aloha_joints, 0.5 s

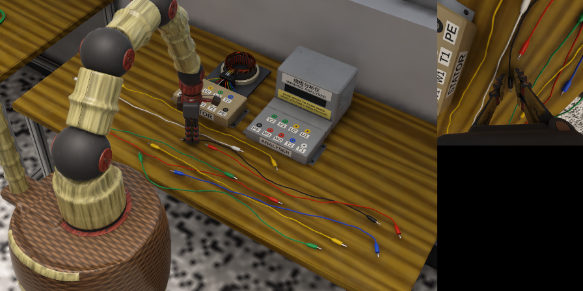R joints -11 44 39 74 0 23 -110, 604 113 27, -1 0 -100, -86 -52 1, 20. Torso joints 395. Base. Camera -552 -735 1511, 57 37 -73, 55 -84 1
[-0.194, 0.766, 0.687, 1.289, -0.002, 0.403, -1.918, 0.15, 0.395, 0.000, 0.000, 0.000]

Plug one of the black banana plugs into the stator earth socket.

[-0.203, 0.788, 0.689, 1.276, -0.002, 0.393, -1.910, 0.15, 0.395, 0.000, 0.000, 0.000]
